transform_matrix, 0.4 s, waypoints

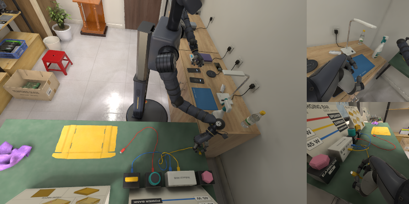R 426 -530 52, 17 -59 -79, -96 -29 0, 2, tips 19 33 107, 20 56 109, 7 45 62, -10 43 55, -22 42 51. L 327 180 160, -9 -76 -64, -99 11 0, 13, tips 18 -27 106, 17 -67 108, 6 -44 74, -10 -40 66, -21 -39 60. Base. Camera 86 -864 917, -3 59 -81, 96 23 13
right matrix: 0.227 -0.958 0.174 0.426 -0.752 -0.286 -0.594 -0.530 0.619 0.004 -0.785 0.052; gripper: 0.002; thumb: 0.019 0.033 0.107; index: 0.020 0.056 0.109; middle: 0.007 0.045 0.062; ring: -0.010 0.043 0.055; little: -0.022 0.042 0.051
left matrix: -0.072 -0.994 -0.086 0.327 -0.636 0.112 -0.763 0.180 0.768 -0.001 -0.640 0.160; gripper: 0.013; thumb: 0.018 -0.027 0.106; index: 0.017 -0.067 0.108; middle: 0.006 -0.044 0.074; ring: -0.010 -0.040 0.066; little: -0.021 -0.039 0.060
base: 0.000 0.000 0.000

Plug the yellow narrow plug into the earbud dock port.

right matrix: 0.255 -0.958 0.129 0.430 -0.843 -0.285 -0.456 -0.564 0.474 0.007 -0.880 0.003; gripper: 0.000; thumb: 0.021 0.047 0.099; index: 0.021 0.043 0.101; middle: 0.007 0.044 0.063; ring: -0.010 0.044 0.055
left matrix: -0.066 -0.995 -0.078 0.327 -0.639 0.102 -0.763 0.180 0.766 -0.001 -0.642 0.160; thumb: 0.018 -0.026 0.107; index: 0.017 -0.067 0.107; middle: 0.006 -0.044 0.075; ring: -0.010 -0.041 0.065; little: -0.021 -0.039 0.059
base: 0.001 0.000 0.000
